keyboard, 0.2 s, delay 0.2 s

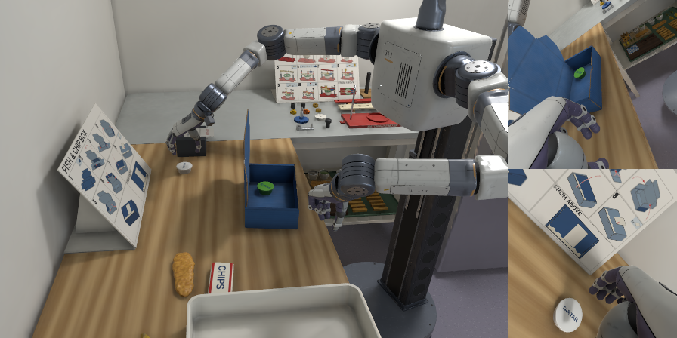R -231 712 1314, -1 99 14, -99 1 -14, 66, tips 15 6 124, 21 87 125, 4 87 125, -12 88 121, -27 90 109. L 196 655 849, 0 100 0, 35 0 -94, 34, tips 15 -22 124, 23 -72 125, 6 -71 125, -10 -40 66, -22 -39 59. Base. Camera 797, 1 51 86, 100 -1 0

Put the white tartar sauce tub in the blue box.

-
